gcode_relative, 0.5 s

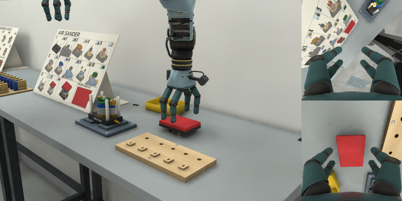R 504 -251 941, 0 0 -100, -100 0 0, 88, tips 18 -52 131, 19 52 131, -19 52 131, -19 -52 131. L 373 190 1214, 0 0 -100, -79 -61 0, 44, tips 19 30 131, 19 -30 131, -19 -31 131, -19 30 131. Base. Camera -198 -835 1258, 67 68 -29, 71 -70 -1

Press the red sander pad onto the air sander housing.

T1 G91 G1 X-0.3 Y1.5 Z0.2 A0.0 B0.0 C0.0 S88.1
T2 G91 G1 X0.0 Y0.0 Z0.0 A0.0 B0.0 C0.0 S44.0
